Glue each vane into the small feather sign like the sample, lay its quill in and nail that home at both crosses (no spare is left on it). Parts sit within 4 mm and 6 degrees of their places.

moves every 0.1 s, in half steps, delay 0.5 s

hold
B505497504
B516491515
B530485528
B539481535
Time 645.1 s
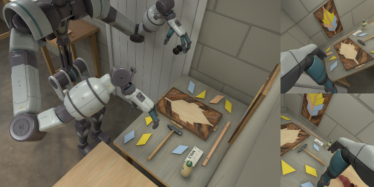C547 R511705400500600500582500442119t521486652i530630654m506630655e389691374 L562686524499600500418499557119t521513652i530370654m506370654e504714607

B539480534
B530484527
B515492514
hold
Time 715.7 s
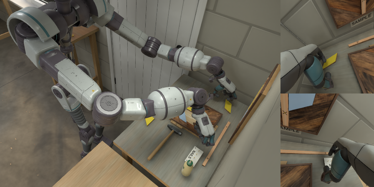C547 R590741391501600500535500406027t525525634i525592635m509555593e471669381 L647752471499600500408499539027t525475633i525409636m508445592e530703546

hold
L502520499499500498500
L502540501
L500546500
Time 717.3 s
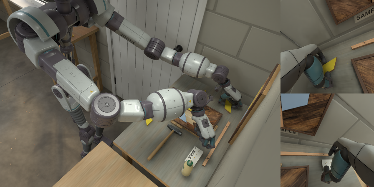C547 R590741390501600499535499406027t525525634i525592635m509555593e470669381 L653762466500600500407500538021t524471633i525413635m508445592e532699535

Lt501492497i501508496m500501496
Lt501491497i502509496
Lt500489497i502511496m500500496
Lm500500496
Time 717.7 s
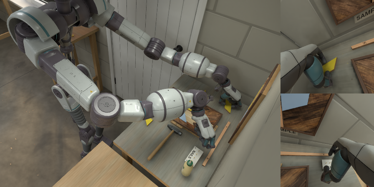C547 R590740390501600499535499406027t525525634i525592635m509555593e470669381 L653762466501600500407500538019t524470634i526416636m508445592e532699535

Lm500500496
Lm500500496
hold
L498498501m500500496
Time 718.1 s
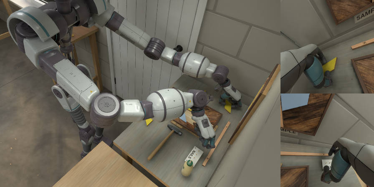C547 R590741390501600499535499406027t525525634i525592635m509555593e470669381 L653762466501600500407500538018t525469633i526416635m508446588e532699535

L493478498
L481460493500498500500m500499497
L451460483498492501500
L419478474498488501500
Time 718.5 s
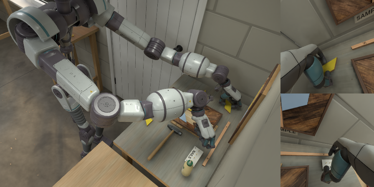C547 R590741390501600499535499406027t525525634i525592635m509555593e470669381 L653762466500600500407500538018t525469634i526416635m509446583e532699535

L402490466498486501500
L402490465498486501500
L401492463499488502500
L399496463499488502500
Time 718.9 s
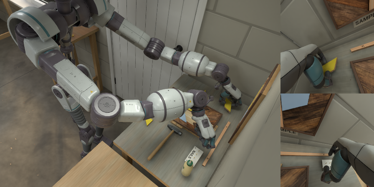C547 R590740390501600499535499406027t525525634i525592635m509555593e470668381 L648755464501600500406501535019t524470634i526416635m509445579e530703539

L399498463499486502500e459540502
L399498463499486502500
L399500463499486502500
L397504464499484502500
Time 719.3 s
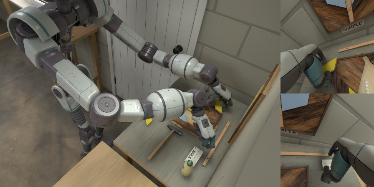C547 R590740390501600499535499406027t525525634i525592635m509555593e470668381 L628753457501600498403502526019t524470634i526416635m509445579e520715544

L399504463499482502500
L406502465499484502500
L422502471501488502500
L444504479501492502500
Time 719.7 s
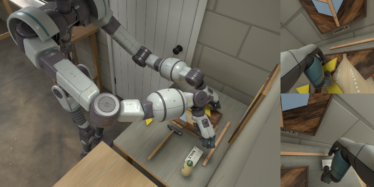C547 R590740390501600499535499406027t525525634i525592635m509555593e470668381 L606752449501600496401502516019t524470634i526416635m509445579e510724543

L471504488501496502500
L490502495
hold
hold
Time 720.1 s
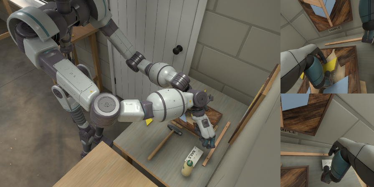C547 R590740390501600499535499406027t525525634i525592635m509555593e470668381 L587752442501600495400502504019t524470634i526416635m509445579e500731539

L500510500501498502500
L502518501501496502500e502500499
L502522501501496502500
L502516501
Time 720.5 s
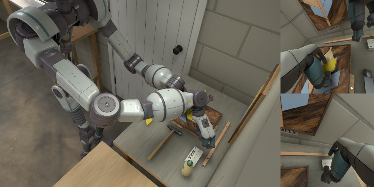C547 R590740390501600499535499406027t525525634i525592635m509555593e470668381 L583752441501600495400501502019t524470634i526416635m509445579e498732538

L498508499
L496504499
L496504499505500503500
L499504498509500508500
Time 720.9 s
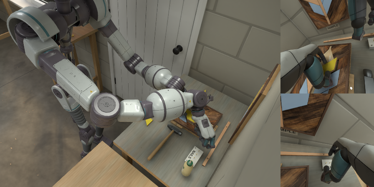C547 R590741390501600499535499406027t525525634i525592635m509555593e470669381 L584755441500600495400500500019t524470634i526416635m509445579e498733538

L503502495509500510500e523482485
L503502495509500508500e529478493
L501500496506500505500e525482501
L500500494t501492497i501508497e520488503
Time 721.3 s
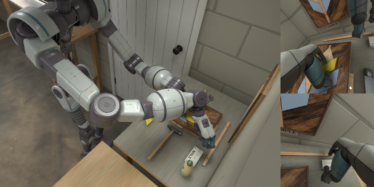C547 R590740390501600499535499406027t525525634i525592635m509555593e470669381 L583757441499600497400499500019t524470634i526416635m509445579e498733537

Lt500497499i500503499e511494501
Lt500501500i500499500
hold
Lt500502500i500499500
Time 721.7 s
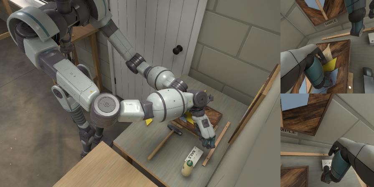C547 R590741390501600499535499406027t525525634i525592635m509555593e470669381 L583757440493600502400493500019t524470634i526416635m509445579e503729535

Lt500503500i499496500m500501505
Lt500505500i499494500m500501508
Lm500501509
Lm500500508
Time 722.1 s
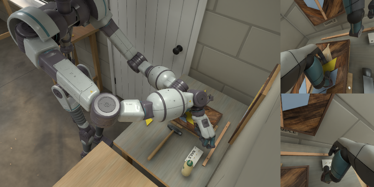C547 R590740390501600499535499406027t525525634i525592635m509555593e470669380 L583757440493600502400493500019t524470634i526415635m509445579e504728536

Lt500500499
Lm500499503
hold
Lm500500501
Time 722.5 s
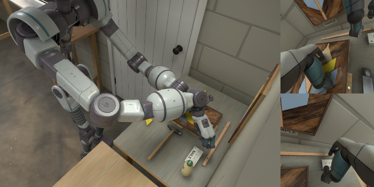C547 R590741390501600499535499406027t525525634i525592635m509555593e470669380 L583757440493600502400493500026t524475634i525410635m509446587e504728536

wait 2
L504478505500502500500
R500500500500498500500t500499500i500501500 L508460514500506500500t500501500i499498499
R495500506500490500500t499498501i499502501 L522464533499518498500t500502502i499497501
R486502510500480500500 L534484552499530496500
R479506515500470500500 L543494567497536497500
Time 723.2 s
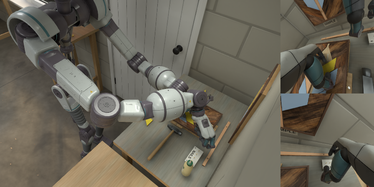C547 R590741390501600499535499406027t525525634i525592635m509555593e470669380 L583757440493600502400493500027t524475633i525409635m509446593e504728536

R477502515500466500500 L546494570497536497500
R475502516500464500500e461492461 L550498577497536497500e520476596
R474506516500462500500e461492461 L552504583498536499500
R475504516500462500500e460494464 L550504577498536499500
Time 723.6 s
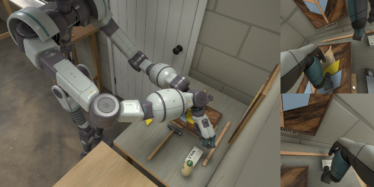C547 R589741390501600500539499408030t524524634i524593636m509555593e468669378 L586751444494600503401494509029t524476634i524407636m509446593e507726543

R476506518502464499500e461496466 L543506567495536497500
R475504516502464499500 L541504561495536497500
R475504516502462499500 L539508559495536497500
R475504516502462499500 L539508559496536499500
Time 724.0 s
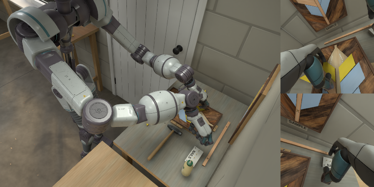C547 R584741394501600498561498421030t524523635i524594636m509555593e460668370 L596750460498600503407497536030t524477635i524406636m509446593e511722563

R475504516500464500500 L539508559496534499500
R475504516501464502500 L534506550496528499500
R475506516502464501500e472486477 L524506539498520499500
R477504515502462499500 L512504519498512499500
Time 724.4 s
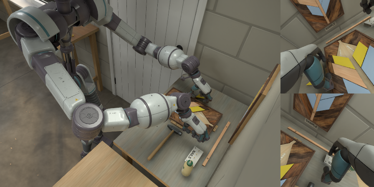C547 R579742397501600498581498441030t524523635i524594636m509555593e452667363 L605751474500600501420500559030t524477635i524406636m509446593e514716578

R477502513502462499500
R475504516502464499500
R475504516502464499500
R475504516500464500500
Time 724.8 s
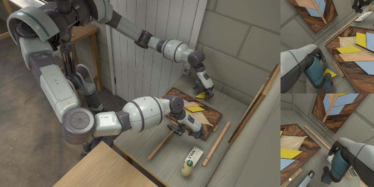C547 R574743401501600498594498465030t524523635i524594636m509555593e446665358 L613753485502600498435502576030t524477635i524406636m509446593e516711586

R475504516501464502500e488478487
R476506518501462502500e493476490
R477504515502462499500e493478490
R475506516502462501500
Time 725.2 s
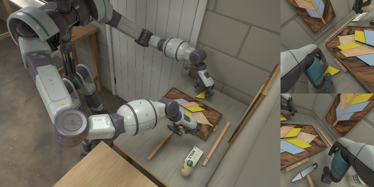C547 R568744404502600499600497492030t524523635i524594636m509555593e441663354 L613753487502600497438503578030t524477635i524406636m509446593e516710586

R475504516501464502500 L500500500
R477502515500464500500
R477504515501464502500
R477504515501462502500
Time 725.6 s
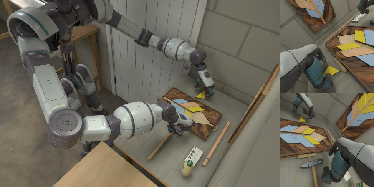C547 R563745408502600499598498521030t524523635i524594636m509555593e438659351 L613753487502600497438503578030t524477635i524406636m509446593e516710586

R478502517502462501500
R476504518502464501500e499510502
R476506518501464502500e501512504
R476504518500462500500e502516506
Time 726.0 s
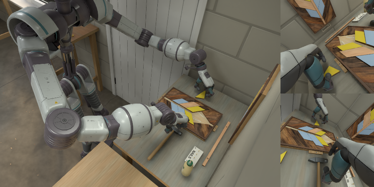C547 R558746411503600499589498546030t524523635i524594636m509555593e437657350 L614753487502600497438503578030t524477635i524406636m509446593e516710586

R476504518501462502500e502520506
R478502517501462502500e504518507
R476506518501462502500e507518508
R475504516500462500500e509514508
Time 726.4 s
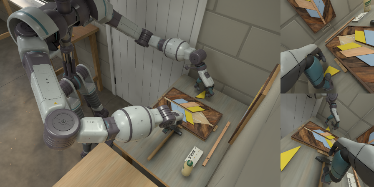C547 R553747415502600500573498569030t524523635i524594636m509555593e437658351 L614753487502600497438503578030t524477635i524406636m509446593e516710586

R477504515500464500500e511512509
R476504518501464502500e514512512
R476504518501464502500e516510512
R478504517501462502500e519508513
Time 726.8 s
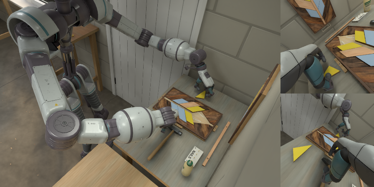C547 R547748419502600501550498586030t524523635i524594636m509555593e437663352 L613753487502600497438503578030t524477635i524406636m509446593e516710586

R478506517501462502500e520508513
R478502517501464502500e520504513
R475502516501464502500
R476502518498462501500
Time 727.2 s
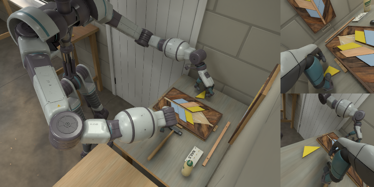C547 R542748422502600501525498597030t524523635i524594636m509555593e439665354 L614753487502600497438503578030t524477635i524406636m509446593e516710586

R476506518498464501500
R478506517501464502500
R477504515501464502500e525498515
R475504516499462502500e525494515
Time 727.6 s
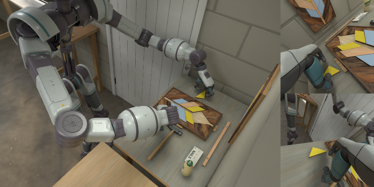C547 R537749426501600502497498600030t524523635i524594636m509555593e443666357 L614753487502600497438503578030t524477635i524406636m509446593e516710586

R476502518498462501500e525496515
R477504519500464500500e524500516
R476504518501464502500e524498516
R478502517501464502500
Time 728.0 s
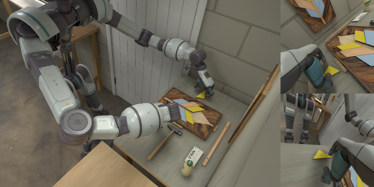C547 R532750430500600503470498595030t524523635i524594636m509555593e447667360 L613753487502600497438503578030t524477635i524406636m509446593e516710586

R478504517498466501500
R481504512498472501500
R486502510501478502500
R493502506501488502500
